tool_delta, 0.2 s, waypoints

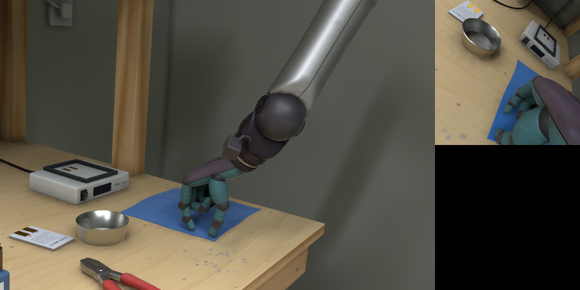R 3 345 857, 1 100 0, -88 1 48, 14, tips 15 26 125, 15 67 125, 6 44 74, -10 40 66, -21 39 59. Camera 360, 2 23 97, 100 -9 0

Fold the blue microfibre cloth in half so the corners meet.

R500501503500500500493t501506500i500496500m500500500r500500500l500500500
